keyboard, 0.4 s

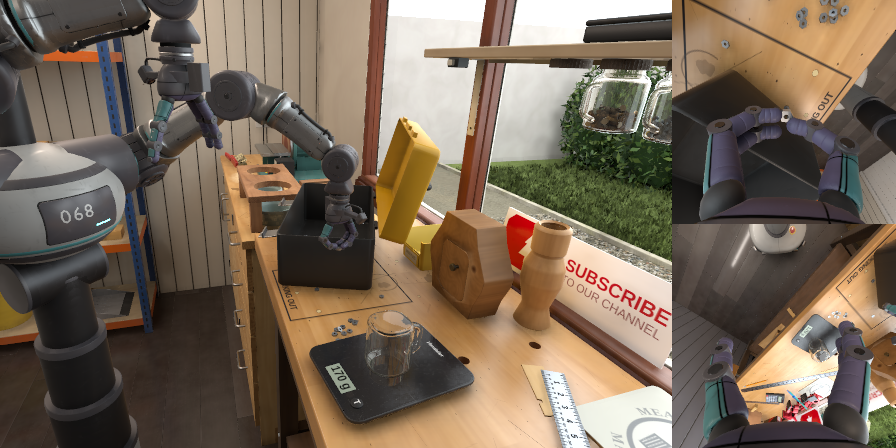R -183 104 510, 0 100 0, 46 0 89, 83, tips 0 -50 96, 8 49 97, -8 49 97. L 14 343 735, 0 100 0, -81 0 -58, 3, tips 0 8 85, 8 -7 86, -8 -6 85. Camera 462, 1 37 93, 100 -3 0

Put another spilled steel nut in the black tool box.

L> a9 r14 w58 x3 index 0 1 -1
